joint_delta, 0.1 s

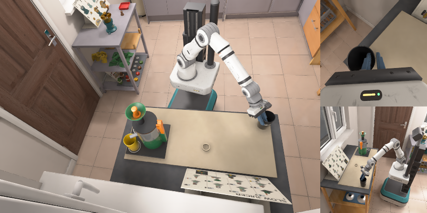R joints -58 27 94 8 22 -7, 415 585 100, 27 53 -80, 86 -51 -5, 15. Torso joints 331. Camera 1062 407 1153, -44 -34 -83, -39 91 -16

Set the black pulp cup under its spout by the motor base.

R500500500500500500485
